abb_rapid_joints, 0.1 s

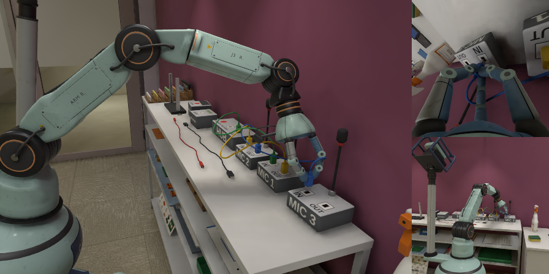R joints 13 34 63 -28 63 -34, 600 -254 90, 8 -48 -87, 85 49 -19, 6, tips 0 -13 146, 3 2 141, -13 10 146. Torso joints 156. Base. Camera 174 -781 424, 29 89 -35, 95 -31 0
MoveAbsJ [13.1,33.9,63.3,-27.8,62.8,-33.9], vmax, fine, tool0;
g_MoveTo 6.1;
Set_thumb [0.0,-13.0,146.4];
Set_index [3.0,2.1,141.4];
Set_middle [-13.1,10.1,146.3];
Set_torso [156.3];
Set_base [0.0,0.0,0.0];

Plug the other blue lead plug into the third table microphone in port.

MoveAbsJ [13.1,33.8,63.5,-27.9,62.7,-33.9], vmax, fine, tool0;
g_MoveTo 0.0;
Set_thumb [0.0,0.4,139.5];
Set_index [-2.3,-0.9,137.6];
Set_middle [2.3,-2.0,136.3];
Set_base [0.1,0.0,0.0];
